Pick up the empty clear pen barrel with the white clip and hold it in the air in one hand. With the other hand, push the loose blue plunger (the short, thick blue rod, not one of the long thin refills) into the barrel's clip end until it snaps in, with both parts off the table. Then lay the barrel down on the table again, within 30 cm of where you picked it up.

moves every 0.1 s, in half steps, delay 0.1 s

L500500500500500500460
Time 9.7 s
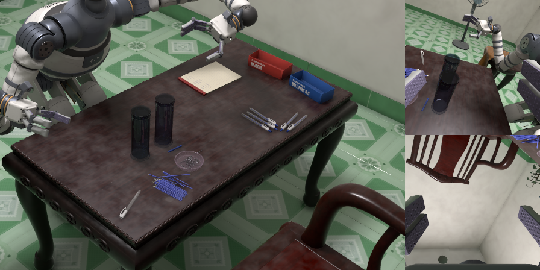C537 R419764603594512468525541588120e358809664 L511743692424521439436463567120e528733789

R509508497494500508500 L501512493503502494460
R523520495487500521500 L506532480507506487460
R544534490477500537500 L514554463513508476500
R561546488471498548460 L524570451517512469460
R571550486468494556460 L532574441519514465460
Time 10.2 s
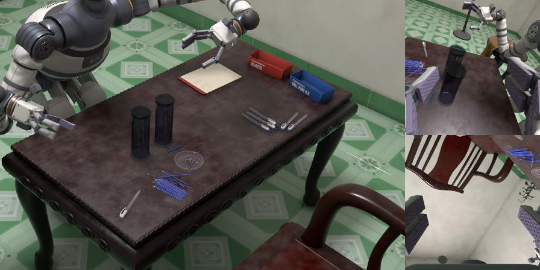C537 R425768601591524466517553583117e356807661 L513750687424532444435466568079e529732783

R576552486468492559460 L534576438519514465470
R564544488473492549462 L529562446516512470500
R543530489480494537500e488452445 L519546462511508477500
R520516486487498524500e427396449 L511530475507504484500
R520514494491496520500e396334440 L509524480507504487500
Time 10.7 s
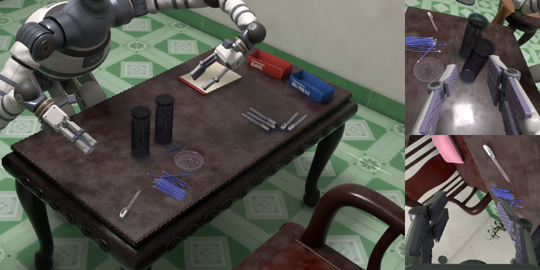C537 R439778598578551463488570570060e353797646 L519765675429556457436473572044e529729760

R527518502493492518500e416318440 L509522480507504487500
R531518503493490518500e469352446 L509524480506504489500
R531518497491490520500e503370449 L507528476507504487500
R542528492487486532500e544342434 L506548463511510480500
R559540489481480547500e592324423 L505566451517514472500
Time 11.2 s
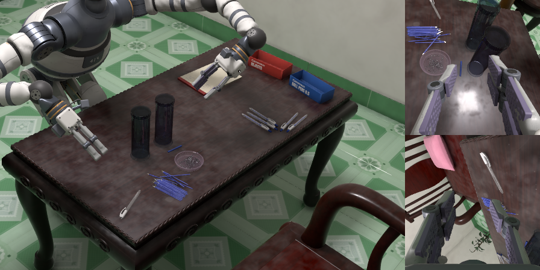C537 R445783597570561463471571564050e339760633 L521771670433565464436475573044e527730751

R568550486480476556500e632344429 L499582445520518466500
R568554489483472559500e650396445 L489588449521518465500
R559554489487470558500e645442461 L479590456520520466500
R554554489490466558500e637480471 L476594464521518468500
R542550492494468551500e613504481 L476586476517514475500
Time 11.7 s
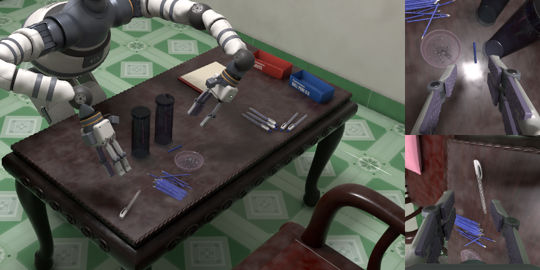C537 R460795593543584466429555544050e367729618 L519791658449585486442479579044e516735727

R531546495497472542500e588514489 L480574486511510483500
R520544494497482525500e561522493 L484558493
R516540493498492513500 L490542499
R509526494 L494522500499500499500
hold
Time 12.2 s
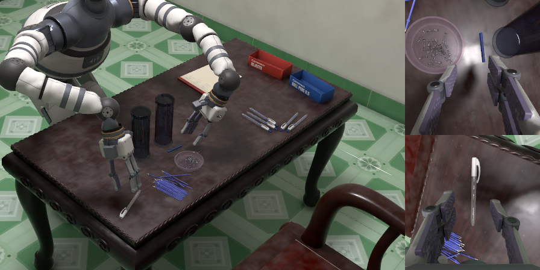C537 R467806591525592470411534530050e387732615 L515806656457590495445479581044e510742719

hold
hold
hold
L482500490500500500460
L462502481501500501460
L442504473501500501460
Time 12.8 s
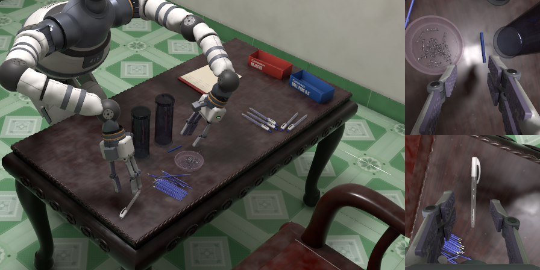C537 R467807591525592470411534530050e388732615 L514807655457590494445479581044e510742719

L435506468501498501500
L431512467503498503500
L434518467503498503460
L442524476
L453526481
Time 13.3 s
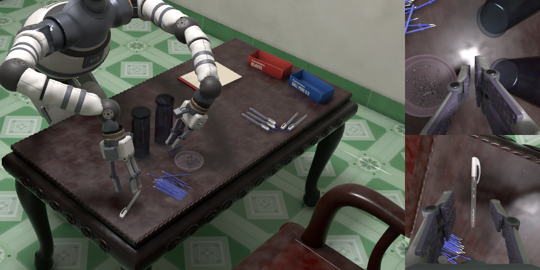C537 R467807591525592470411534530050e388732615 L498809648456590496444477580000e504742714

L470528490
L482528496
L494522500
L499516501
L508510506
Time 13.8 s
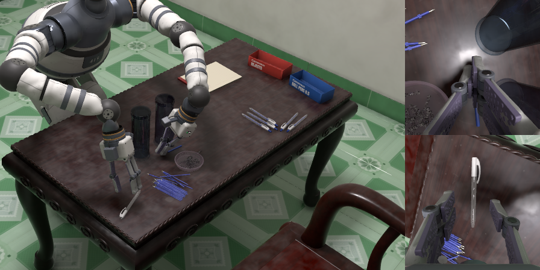C537 R467807591526592470411535530050e388732615 L491816646456590496444476580000e502745712

L515504513
L522504520e523500517
L527504524e527502521
L531504529
L537504531
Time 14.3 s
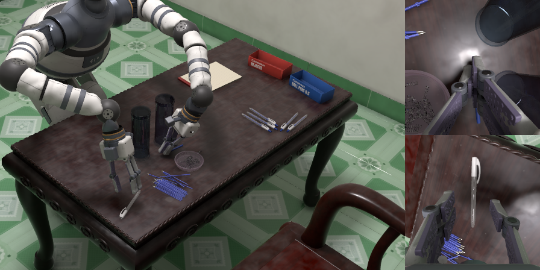C537 R467807591526592470411535530050e388732615 L494816649456590495444477580000e505745714

L538504533
L538504533
L537504534
L537504534
L537504531
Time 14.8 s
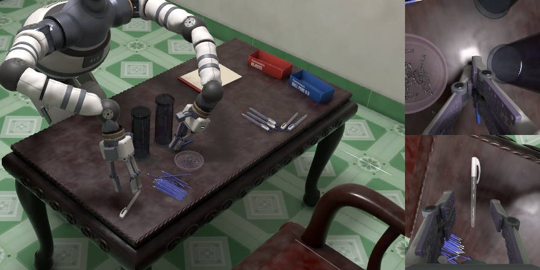C537 R467807591526592470411535530050e388732615 L503816656456590495444477580000e512743721

L537504531
L538504533
L537504534
L531504529
L525502523
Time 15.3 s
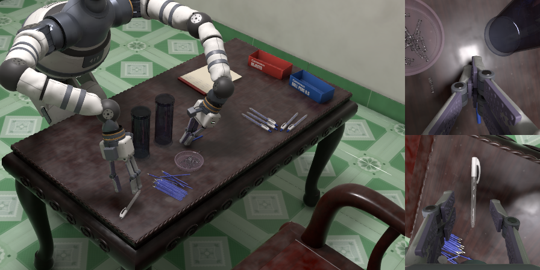C537 R467807591526592470411535530050e388732615 L511816663456589495444477580000e516742726

L520492517
L515480516501500499540
L521470521499498493500
L531470531496496484500e524452550
L542474543493494476500e526442567
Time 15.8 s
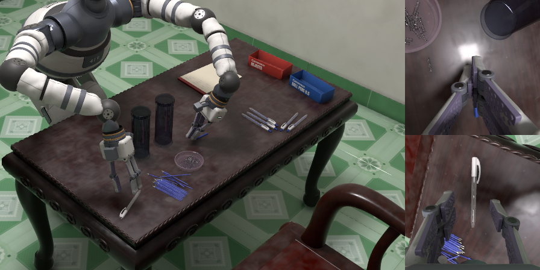C537 R467807591526592470411535530050e388732615 L516813668457590495443478579000e519739730

L542478546492492472500e522440568
L536480540493492473500e514446559
L527486530496494479500
L515492516497498489500
L506496506499500496500
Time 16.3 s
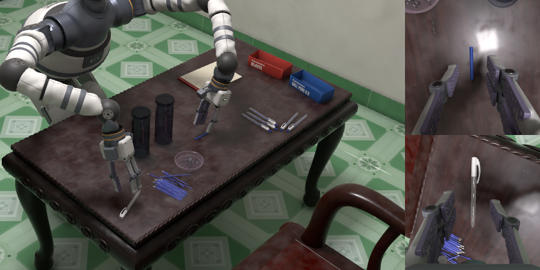C537 R467807591526592470411534530050e388732615 L525808677477597487436495577040e524726745

L501500501
hold
hold
R503506497507500507477 L494504494504500493482
R506510494514498514500 L489508491507498487500
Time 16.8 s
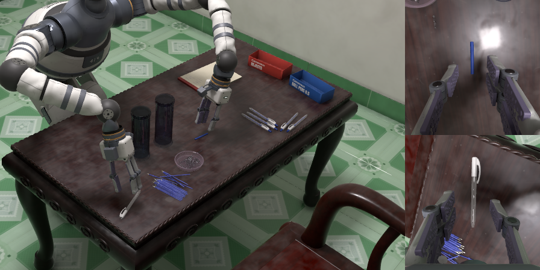C537 R467807591525592470411534530050e388732615 L526808678479597487436497577040e524725746

R509514492522498520500 L483510486511498483500
R510514490524500521500 L480512483513500482500
R511514489527500524500 L479512481513500479500
R513516490525498523500 L477514483511500480500
R510516493522498520500 L482518487510500485500
